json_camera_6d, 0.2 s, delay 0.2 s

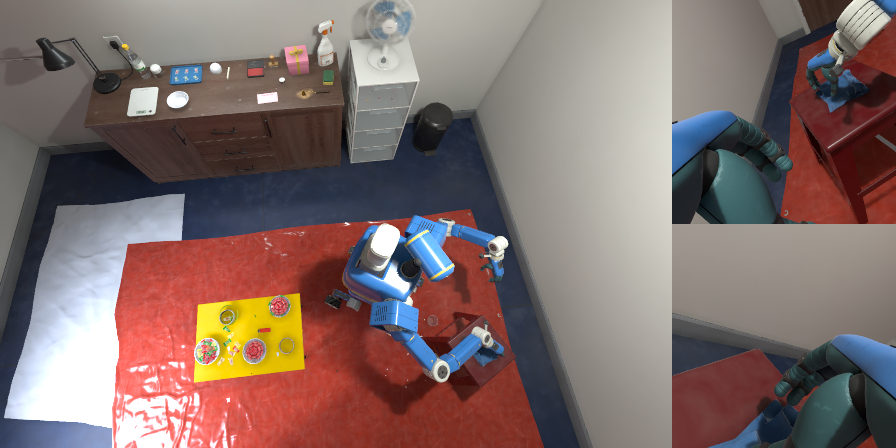R 879 691 1654, 21 39 89, 78 49 -40, 49, tips 15 15 125, 21 78 125, 4 80 125. L 832 280 1622, -17 45 87, -56 -77 29, 52, tips 15 -13 124, 21 -80 125, 4 -80 125. Base. Camera 1821, 0 -35 -94
{"right": {"position": [0.879, 0.691, 1.654], "rotation": [0.593, -0.780, 0.202, 0.777, 0.487, -0.398], "gripper": 0.049, "thumb": [0.015, 0.015, 0.125], "index": [0.021, 0.078, 0.125], "middle": [0.004, 0.080, 0.125]}, "left": {"position": [0.832, 0.280, 1.622], "rotation": [-0.807, 0.444, -0.389, -0.565, -0.773, 0.289], "gripper": 0.052, "thumb": [0.015, -0.013, 0.124], "index": [0.021, -0.080, 0.125], "middle": [0.004, -0.080, 0.125]}, "base": [0.000, 0.000, 0.000]}

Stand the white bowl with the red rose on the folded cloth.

{"right": {"position": [0.826, 0.701, 1.607], "rotation": [0.596, -0.761, 0.256, 0.802, 0.555, -0.220], "gripper": 0.069, "thumb": [0.015, 0.005, 0.125], "index": [0.021, 0.089, 0.125], "middle": [0.004, 0.089, 0.125]}, "left": {"position": [0.831, 0.280, 1.622], "rotation": [-0.807, 0.444, -0.389, -0.565, -0.773, 0.289], "gripper": 0.052, "thumb": [0.015, -0.013, 0.124], "index": [0.021, -0.080, 0.126], "middle": [0.004, -0.080, 0.125]}, "base": [0.000, 0.000, 0.000]}
